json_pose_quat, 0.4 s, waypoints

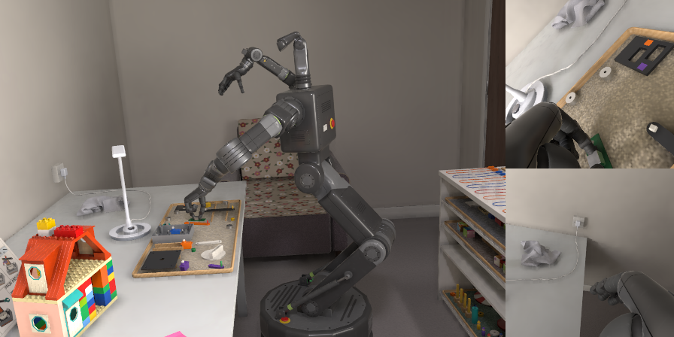R 461 -226 478, -5 41 -91, 99 12 0, 96, tips 15 -12 123, 21 106 124, 4 106 125, -13 107 122, -28 104 102. L 386 331 24, -1 -1 -100, -99 -16 1, 2, tips 15 -35 124, 15 -61 125, 7 -43 74, -10 -40 65, -21 -39 59. Base. Camera -648 1992 696, 41 -88 -24, -91 -40 -7
{"right": {"position": [0.461, -0.226, 0.478], "rotation": [0.160, -0.648, -0.731, -0.140], "gripper": 0.096, "thumb": [0.015, -0.012, 0.123], "index": [0.021, 0.106, 0.124], "middle": [0.004, 0.106, 0.125], "ring": [-0.013, 0.107, 0.122], "little": [-0.028, 0.104, 0.102]}, "left": {"position": [0.386, 0.331, 0.024], "rotation": [0.005, 0.762, -0.647, -0.001], "gripper": 0.002, "thumb": [0.015, -0.035, 0.124], "index": [0.015, -0.061, 0.125], "middle": [0.007, -0.043, 0.074], "ring": [-0.010, -0.040, 0.065], "little": [-0.021, -0.039, 0.059]}, "base": [0.000, 0.000, 0.000]}

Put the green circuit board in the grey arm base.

{"right": {"rotation": [0.160, -0.648, -0.731, -0.139]}, "left": {"position": [0.386, 0.330, 0.031], "gripper": 0.000, "thumb": [0.018, -0.061, 0.112], "index": [0.020, -0.036, 0.113], "middle": [0.007, -0.043, 0.069], "ring": [-0.010, -0.040, 0.061], "little": [-0.020, -0.040, 0.055]}}
